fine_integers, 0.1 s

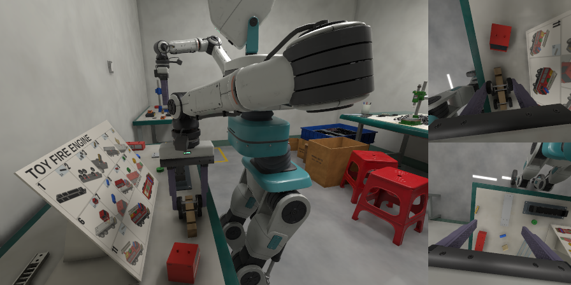R 405 -350 287, 0 0 -100, 0 100 0, 128. L 329 280 79, 1 0 -100, 100 0 1, 66. Base. Camera 339 745 395, -16 -94 -30, -98 17 -1
40529,-34951,28742,1,31416,0,12800,32869,27986,7921,22215,22156,133,6573,0,0,0

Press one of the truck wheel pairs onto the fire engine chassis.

40564,-34964,28714,1,31418,7,12800,33260,23922,10921,22246,22175,103,5600,0,-2,0
